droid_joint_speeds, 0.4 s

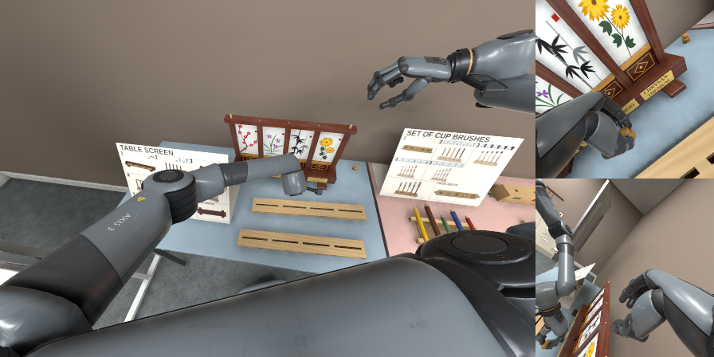R joints 35 115 -59 92 7 66 77, 499 -401 453, 24 43 -87, 44 75 49, 31, tips 17 23 124, 26 70 124, 6 70 124, -13 40 67. L joints 68 0 -85 57 -149 52 -108, 509 -215 59, 4 -1 -100, -94 34 -4, 12, tips 16 -32 123, 25 -60 125, 6 -60 124, -13 -41 61. Torso joints 759. Base. Head -12 55. Camera 121 -15 722, 56 -12 -82, -21 -98 0

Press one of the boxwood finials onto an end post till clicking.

[0.00, 0.00, 0.00, 0.00, 0.00, 0.00, 0.00, 0.68, 0.000, 0.000, 0.000, 0.000, 0.000, 0.000, 0.000, 0.000, 0.000, 0.000, 0.000, 0.000, 0.02, 0.02, 0.01, 0.04, 0.01, 0.02, 0.00, 1.00, 0.002, -0.012, -0.003, -0.001, 0.006, -0.001, 0.000, 0.007, -0.003, 0.000, 0.000, -0.006, 0.000, 0.000, 0.000, 0.000, 0.00, 0.00]
